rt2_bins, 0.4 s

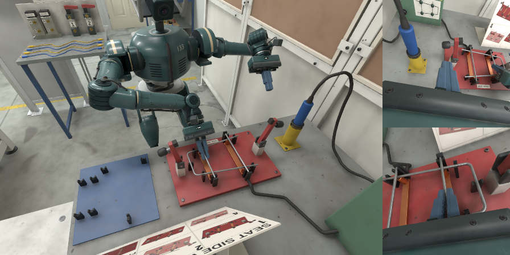R 558 -12 54, 78 -3 -63, -9 -99 -6, 5. L 476 285 230, 80 -18 -57, -22 -98 0, 0. Base. Camera 940 -232 635, -65 28 -70, 39 92 0

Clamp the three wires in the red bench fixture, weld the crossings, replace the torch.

0 116 121 152 128 126 131 255 167 139 83 126 128 170 252 128 128 128
